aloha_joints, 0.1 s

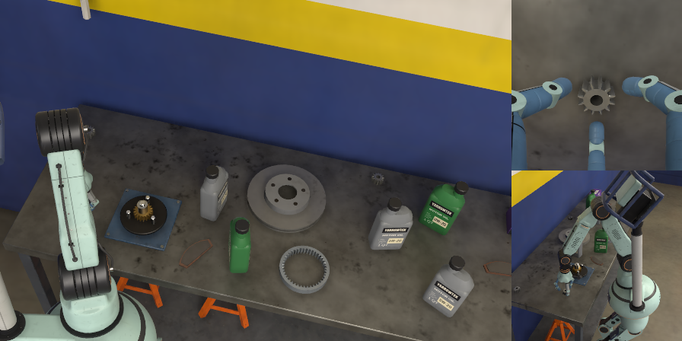R joints -16 15 130 -4 28 -38, 334 100 910, 0 0 -100, 54 84 0, 60, tips 0 -37 146, 33 19 146, -33 19 147. Torso joints 274. Base. Camera -780 -328 2534, 61 -6 -79, 0 -100 7
[-0.275, 0.263, 2.262, -0.077, 0.483, -0.659, 0.42, 0.000, -0.037, 0.146, 0.033, 0.019, 0.146, -0.033, 0.019, 0.147, 0.274, 0.000, 0.000, 0.000]

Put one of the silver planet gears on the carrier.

[-0.273, 0.287, 2.267, -0.075, 0.452, -0.673, 0.36, 0.000, -0.032, 0.146, 0.030, 0.018, 0.146, -0.028, 0.016, 0.147, 0.274, 0.000, 0.000, 0.000]
